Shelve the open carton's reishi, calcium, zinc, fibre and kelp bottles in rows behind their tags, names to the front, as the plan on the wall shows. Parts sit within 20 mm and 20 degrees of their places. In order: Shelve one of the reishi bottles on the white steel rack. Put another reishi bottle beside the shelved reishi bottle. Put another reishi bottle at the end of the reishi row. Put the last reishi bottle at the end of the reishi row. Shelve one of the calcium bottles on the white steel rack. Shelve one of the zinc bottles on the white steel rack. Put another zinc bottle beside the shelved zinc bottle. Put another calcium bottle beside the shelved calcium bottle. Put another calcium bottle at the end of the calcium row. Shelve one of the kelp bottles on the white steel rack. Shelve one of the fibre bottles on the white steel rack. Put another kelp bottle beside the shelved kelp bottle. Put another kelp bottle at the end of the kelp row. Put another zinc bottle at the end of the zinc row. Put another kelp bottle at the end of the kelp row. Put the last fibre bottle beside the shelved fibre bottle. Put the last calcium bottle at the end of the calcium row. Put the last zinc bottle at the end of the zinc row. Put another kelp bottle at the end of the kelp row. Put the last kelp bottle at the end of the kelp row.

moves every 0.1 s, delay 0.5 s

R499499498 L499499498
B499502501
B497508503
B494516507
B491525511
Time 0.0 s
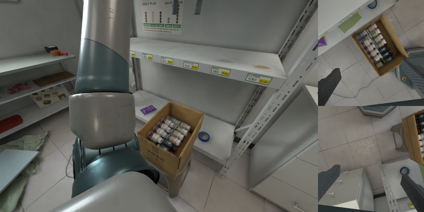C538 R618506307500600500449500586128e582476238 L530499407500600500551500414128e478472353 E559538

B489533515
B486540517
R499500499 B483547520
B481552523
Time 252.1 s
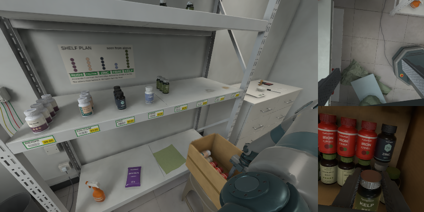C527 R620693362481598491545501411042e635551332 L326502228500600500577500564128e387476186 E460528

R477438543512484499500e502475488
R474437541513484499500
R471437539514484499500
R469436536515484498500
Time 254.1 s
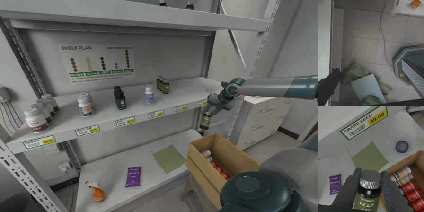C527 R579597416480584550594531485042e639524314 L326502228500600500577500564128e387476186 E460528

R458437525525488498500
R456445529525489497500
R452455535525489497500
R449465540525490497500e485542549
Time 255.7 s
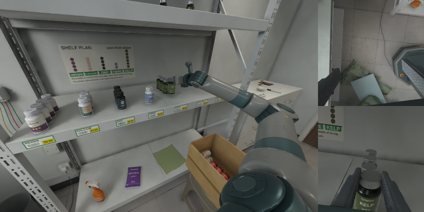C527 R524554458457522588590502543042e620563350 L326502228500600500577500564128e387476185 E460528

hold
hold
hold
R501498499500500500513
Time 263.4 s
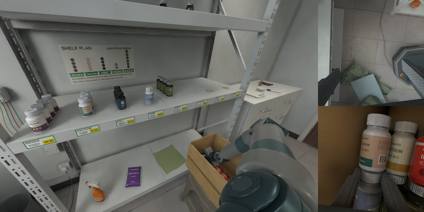C527 R588709421473577558532564430042e618580349 L326503228500600500577500564128e387476186 E460528

R508476498
R506485499
hold
hold
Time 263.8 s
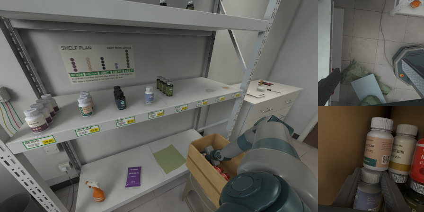C527 R589704420473577558532564430042e621575348 L326502228500600500577500564128e387476185 E460528

hold
R502494498504500500500
R504488497508499501500
R507479496513498501500
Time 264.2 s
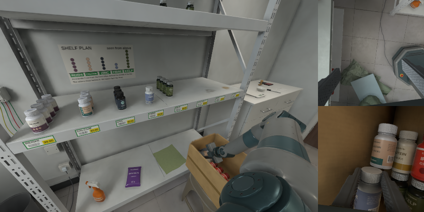C527 R591696420473577558532564431042e624569345 L326503228500600500577500564128e387476186 E460528

R510471495517496502500
R511459496521494502500
R511450498523491502500
R508439500523488501500
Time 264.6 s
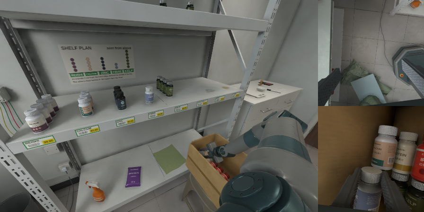C527 R591696420473576559532565431042e625568345 L326502228500600500577500564128e387476185 E460528

R504432502522486501500
R497428503521484501500e513472484
R489427503521482501500e512472483
R481429502520481501500e510476485
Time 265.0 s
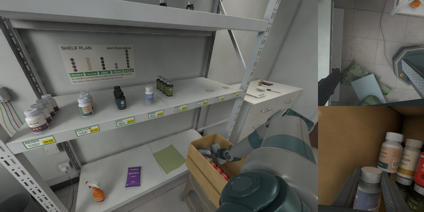C527 R594688419470566569534575443042e627565343 L326502228500600500577500564128e387476185 E460528

R474431500520481501500e508479487
R467434498519481502500e507483488
R461436496519481502500
R458438495519480502500
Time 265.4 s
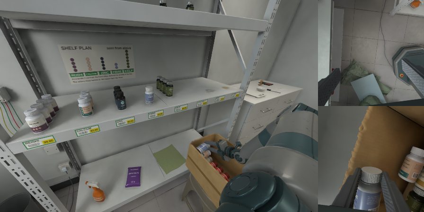C527 R596669420460547578539586468042e631557339 L326502228500600500577500564128e387476186 E460528

R457440493519480501500
R456441491519480501500
R455441489519480501500
R455441488519481502500
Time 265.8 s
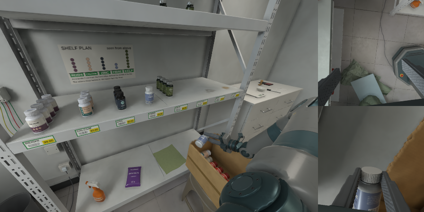C527 R589648420444531577542590495042e634549334 L326502228500600500577500564128e387476186 E460528

R455441487519481502500
R456440485519481501500
R456440484520481501500
R456440483520481501500
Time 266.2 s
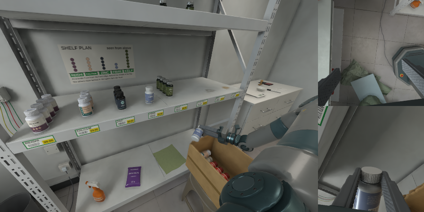C527 R576629419428515568540589522042e635545331 L326502228500600500577500564128e387476186 E460528

R456440482520482501500
R456439482520482500500
R456439482521483500500
R455438483521483500500
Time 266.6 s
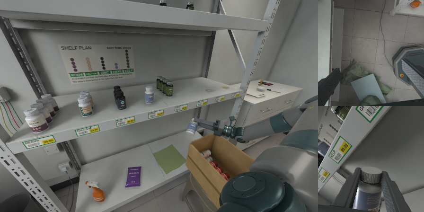C527 R562611415415502553531582547042e636542330 L326502228500600500577500564128e387476186 E460528

R454439485522484500500
R452439488522485499500
R450440490523486499500
R449442493523487498500
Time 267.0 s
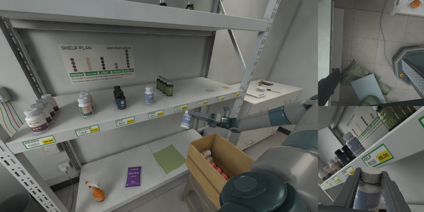C527 R548592410406492534520570569042e636541329 L326502228500600500577500564128e387476186 E460528

R447446495524489497500
R445454500524491496500
R443463504524493496500
R444477510523494495500
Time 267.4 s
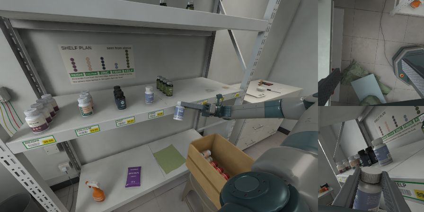C527 R533573406402487514506551586042e635541330 L326502228500600500577500564128e387476186 E460528

R447491515521496495500
R456506518516498495500
R465516519511499496500
R478520515507500498500
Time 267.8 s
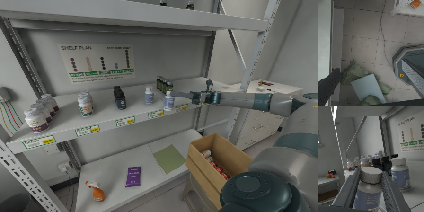C527 R516557404401490498495528596042e631547337 L326502228500600500577500564128e387476186 E460528

R487519510
R495513505
hold
hold
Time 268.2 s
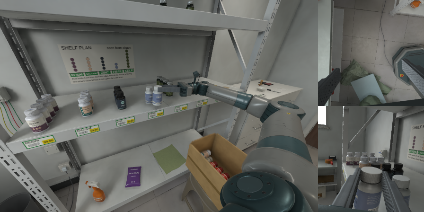C527 R499552408401497490489505599042e621561350 L326502228500600500577500564128e387476186 E460528

hold
hold
R500499499500500500513
hold
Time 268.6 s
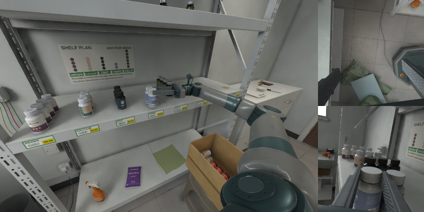C527 R494558413401499489489500599042e615568354 L326502228500600500577500564128e387476185 E460528

hold
R500499498
R505497499
R515492500
R527488501499500500500
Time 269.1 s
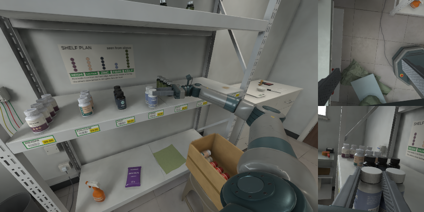C527 R494559413401499489489500599042e615568355 L326502228500600500577500564128e387476185 E460528

R539487500498501500500
R550492498494503501500
R559502495490506503500
R563513491485509504500
R564523489482511505500e532450459
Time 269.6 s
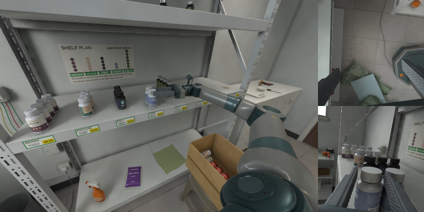C527 R495559413401499490490500599055e615567354 L326502228500600500577500564128e387476185 E460528

R561530488480513505500
R559535488479514505500
R555539489478515505500
R552542491479515505500
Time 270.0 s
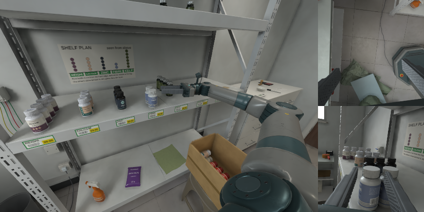C527 R509556413400498492492505600055e623559347 L326502228500600500577500564128e387476185 E460528

R547545495479516505508
R544549500480516504500
R540551504480517504500
R538553507481517504500
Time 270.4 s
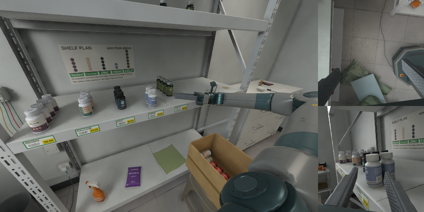C527 R528565410400492506504525597055e633543334 L326502228500600500577500564128e387476186 E460528

R537553508481518504500
R536554509481518503500
R536554509481519503500
R536554508481519503500
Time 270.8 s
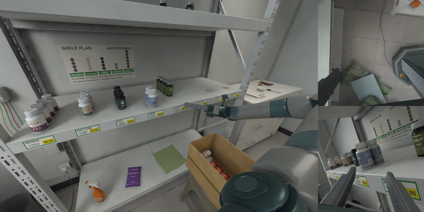C527 R544579409404490525518547586063e636538327 L326502228500600500577500564128e387476186 E460528

R536554508482519503500
R536555507482519503500
R536555507482520503500
R536555506482520503500
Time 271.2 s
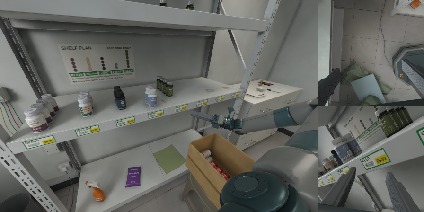C527 R555596411411494545530565570063e637539326 L326502228500600500577500564128e387476186 E460528

R536555505482520502500
R537555504482520502500
R537555503482520502500
R537555502483521502500
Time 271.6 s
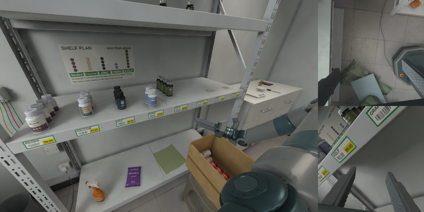C527 R567613414422501562540578548063e637542328 L326502228500600500577500564128e387476186 E460528

R537554501483521502500
R537555499483521502500
R538554498483521503500
R537555497483521503500
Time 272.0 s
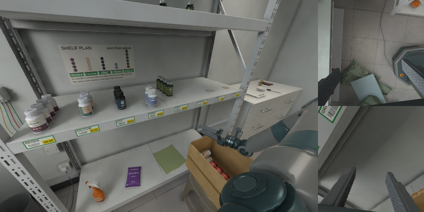C527 R578631417437513576544587522063e636546330 L326502228500600500577500564128e387476186 E460528

R538555497484521502500
R537555496484522502500
R536553495484521502500
R534549495485520502500
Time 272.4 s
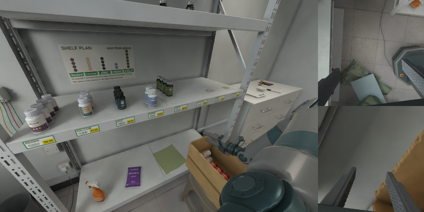C527 R590649417454526585544590496063e634551334 L326502228500600500577500564128e387476186 E460528

R529543495487518501500
R524536495489515501500
R517526495492511501500
hold
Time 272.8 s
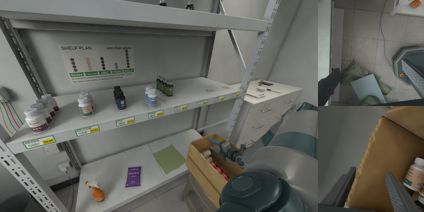C527 R601666417472541587537588471063e631557338 L326502228500600500577500564128e387476186 E460528

hold
hold
hold
R500507503499500499482
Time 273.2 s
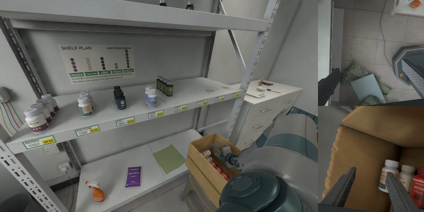C527 R611681416488553584528583451063e629563341 L326502228500600500577500564128e387476186 E460528

R500517507
R499528513498500499500
R499536517
R498538520498500499500
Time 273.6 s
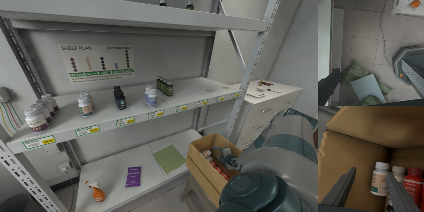C527 R614685415492556582524581447063e628565342 L326502228500600500577500564128e387476186 E460528

R498537521
R498530522e479530512
R498524521e480525511
R498516519
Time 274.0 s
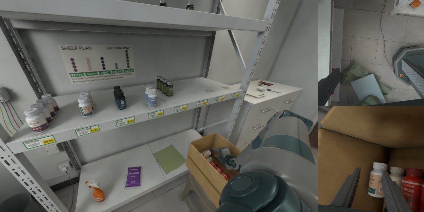C527 R614689417493557582525580446045e626568343 L326502228500600500577500564128e387476186 E460528

R499512516
R499510514
R499508513
R499508511
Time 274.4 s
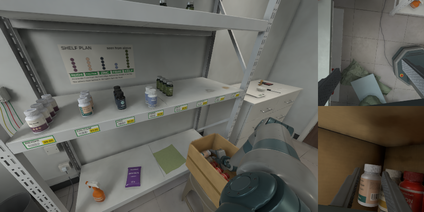C527 R613702423493559581526579444045e620580347 L326502228500600500577500564128e387476186 E460528

R499507510
hold
hold
R499502501
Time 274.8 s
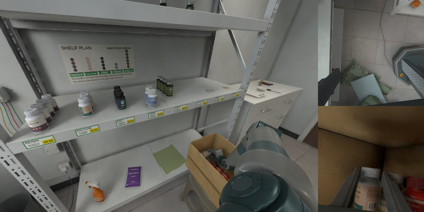C527 R613707429493559581526579444045e616586350 L326502228500600500577500564128e387476186 E460528

hold
hold
R499502500500500500460
R499502500500500500460
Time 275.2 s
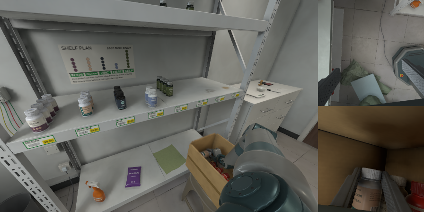C527 R613709433493559581525579444045e613589351 L326502228500600500577500564128e387476186 E460528

R499502500500499500460
R499499500500500499490
R499498500500500499490
R500496499500500500490
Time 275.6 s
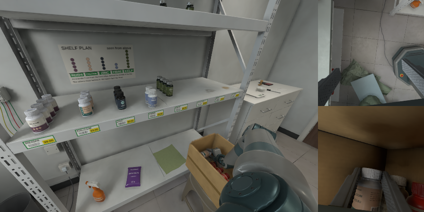C527 R613709433493559581525579444045e613589351 L326502228500600500577500564128e387476186 E460528

R500493499
R501487497
R502479496
R502472494
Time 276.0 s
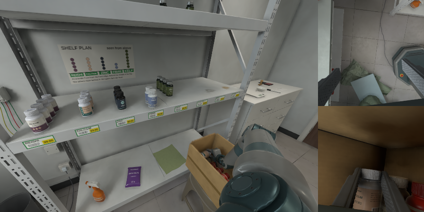C527 R612710433493559580526579444042e613590351 L326502228500600500577500564128e387476186 E460528

R503467493
R502469493
R502473494
R501481496
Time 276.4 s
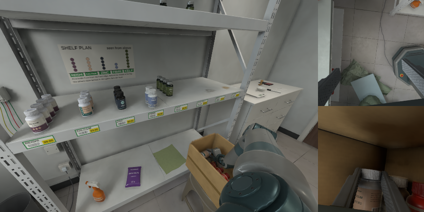C527 R612708433493559580526579444041e614588350 L326502228500600500577500564128e387476186 E460528

hold
hold
hold
hold
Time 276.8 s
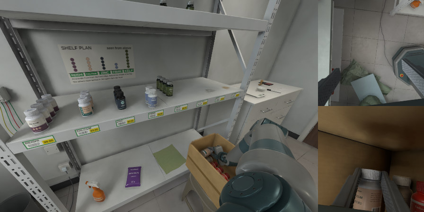C527 R613700431493559580526579444041e619580349 L326502228500600500577500564128e387476186 E460528

hold
hold
R496489495501497500500
R491479491503493500500
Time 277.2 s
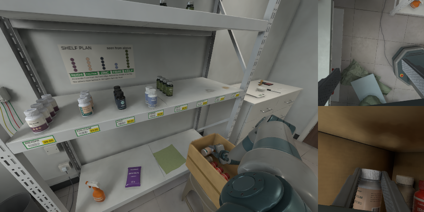C527 R613696430493559580526579444041e621576347 L326502228500600500577500564128e387476186 E460528

R485465487504487500500
R479455483506483501500
R473445482507479501500
R468438482508476501500
R463433484509475501500
R460431485509474501500
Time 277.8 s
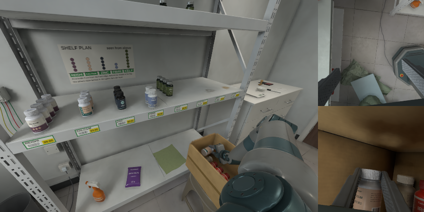C527 R613693429491559581527579445041e622574346 L326502228500600500577500564128e387476185 E460528

R457430487510474501500e518462473
R456430488510474500500
R454430489511474499500
R454430489511475499500
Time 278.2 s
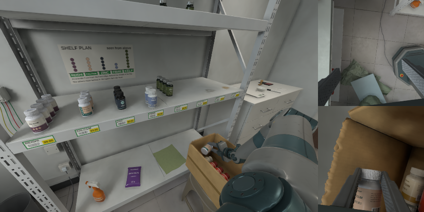C527 R605679425475553581537582457041e629563341 L326502228500600500577500564128e387476186 E460528

R453430490511476498500
R453431489510478497500
R452432489510479496500
R452433489510480496500
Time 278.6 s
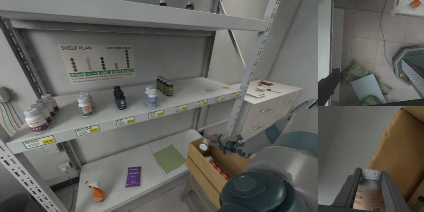C527 R593657421454545576546586477041e634550333 L326502228500600500577500564128e387476186 E460528

R452434489510482495500
R452435488510483494500
R451436487510485493500
R451437486510486493500
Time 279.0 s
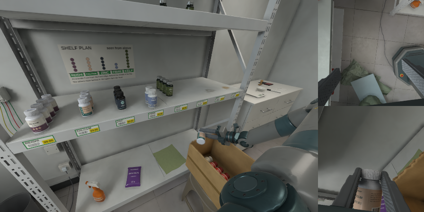C527 R578636418437539567551586499041e637540326 L326502228500600500577500564128e387476186 E460528

R450438486510487492500
R450439485511488492500
R450440484512490492500
R450440483512491493500
